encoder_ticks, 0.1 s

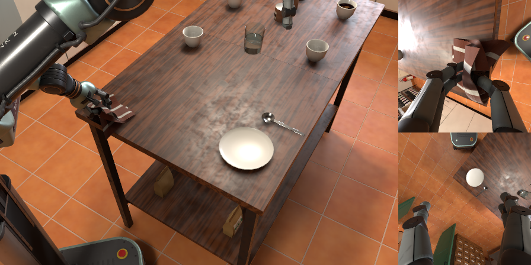R joints 110 -20 6 8 -115 -68, 621 -15 591, 0 0 -100, 0 100 0, 126, tips 0 -75 146, 12 74 147, -12 74 147. L joints -56 5 130 -21 -50 52, 222 315 69, 44 28 -85, -66 -54 -52, 1, tips 0 13 146, 12 -5 148, -12 -5 148. Torso joints 941. Camera 357 -608 951, 13 64 -76, 98 -21 -1
3302,1816,2114,2134,742,1279,126,0,-75,146,12,74,147,-12,74,147,1415,2101,3524,1813,1479,2645,1,0,13,146,12,-5,148,-12,-5,148,941

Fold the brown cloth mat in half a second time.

3301,1816,2115,2134,742,1279,126,0,-75,146,12,74,147,-12,74,147,1453,2126,3581,1819,1384,2574,0,0,-8,137,12,10,141,-12,11,140,941
